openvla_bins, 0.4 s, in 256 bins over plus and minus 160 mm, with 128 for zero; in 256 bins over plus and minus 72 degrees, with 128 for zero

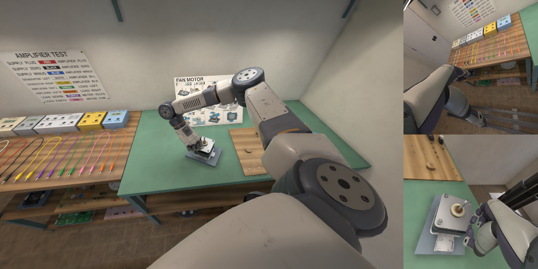R -32 64 668, 9 66 74, 73 46 -50, 4, tips 18 34 106, 18 61 108, 6 44 72, -10 40 63, -22 40 57. L -518 190 130, 0 69 73, 59 59 -55, 96, tips 15 12 123, 21 -106 124, 4 -106 125, -13 -107 122, -28 -104 102. Base. Camera 611, 0 -69 -73

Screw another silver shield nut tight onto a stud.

128 129 128 125 106 103 12 128 127 129 128 128 128 128 128 129 128 128 129 128 127 129 128 128 128 128 128 128 255 128 128 128 128 128 128 128 128 128 128 128 128 128 128 128 128 128 128
